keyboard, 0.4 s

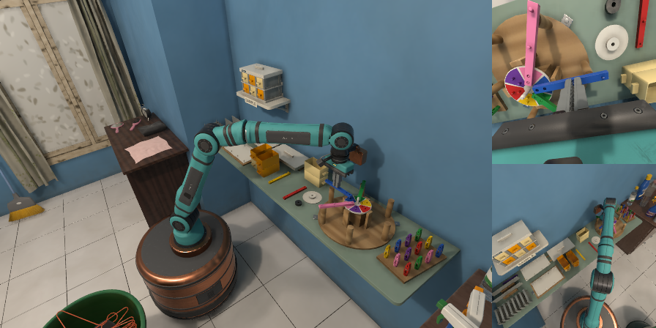R 299 730 902, -1 100 1, -52 -1 86, 4. Base. Camera 1718, -6 55 84, 99 11 0

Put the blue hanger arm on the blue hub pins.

> d4 f2 s4 x3
